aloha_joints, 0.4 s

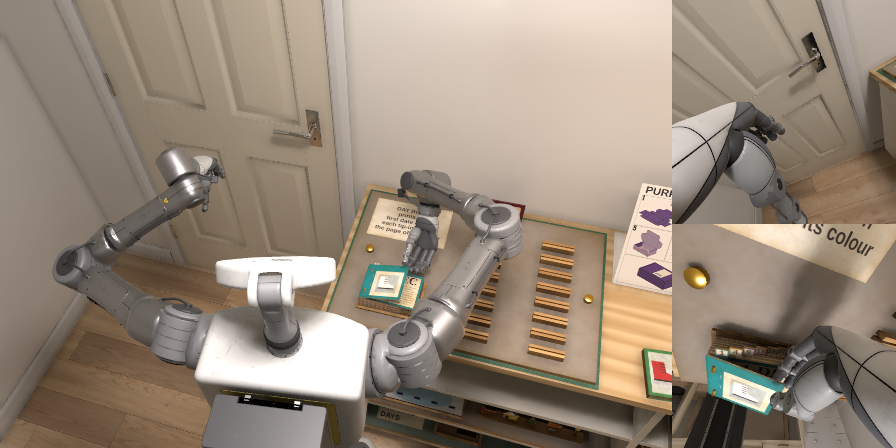R joints 77 46 -89 77 128 -99 74, 528 -201 105, -91 38 -16, 2 -34 -94, 15, tips 16 35 134, 25 66 135, 6 66 136, -11 66 131. L joints 39 68 -19 131 60 -94 55, 585 336 290, 0 0 -100, -100 0 0, 104, tips 9 10 133, 25 -112 135, 7 -113 135, -11 -113 131. Torso joints 716. Base. Camera -467 -243 1523, 61 14 -78, 15 -99 -6
[0.685, 1.195, -0.323, 2.281, 1.046, -1.640, 0.957, 1.00, 0.009, 0.010, 0.133, 0.025, -0.112, 0.135, 0.007, -0.113, 0.135, -0.011, -0.113, 0.131, 1.348, 0.811, -1.551, 1.346, 2.236, -1.735, 1.294, 0.14, 0.016, 0.035, 0.134, 0.025, 0.066, 0.135, 0.006, 0.066, 0.136, -0.011, 0.066, 0.131, 0.716, 0.000, 0.000, 0.000]

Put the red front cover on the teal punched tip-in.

[0.689, 1.197, -0.320, 2.282, 1.052, -1.643, 0.957, 1.00, 0.009, 0.010, 0.133, 0.025, -0.112, 0.135, 0.007, -0.113, 0.135, -0.011, -0.113, 0.131, 1.458, 0.893, -1.539, 1.374, 2.187, -1.731, 1.245, 0.16, 0.016, 0.035, 0.134, 0.025, 0.067, 0.135, 0.006, 0.067, 0.136, -0.011, 0.067, 0.131, 0.714, 0.000, 0.000, 0.000]
